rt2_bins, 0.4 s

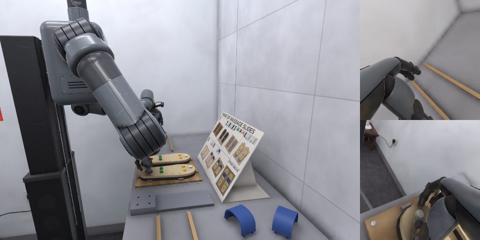R 234 60 33, -1 3 -100, -37 93 3, 12, tips 17 26 107, 26 65 109, 6 43 69, -13 41 61. L 359 401 159, -1 0 -100, -47 -88 0, 96, tips 16 13 122, 29 -106 123, 6 -107 125, -13 -40 67. Base. Camera 174 -812 479, 26 94 -23, 96 -27 -3

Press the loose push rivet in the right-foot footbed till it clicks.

0 128 128 131 128 128 128 226 128 129 128 128 128 128 128 128 130 128 128 130 128 128 128 128 128 128 0 128 128 128 128 128 128 128 128 128 128 128 128 128 128 128
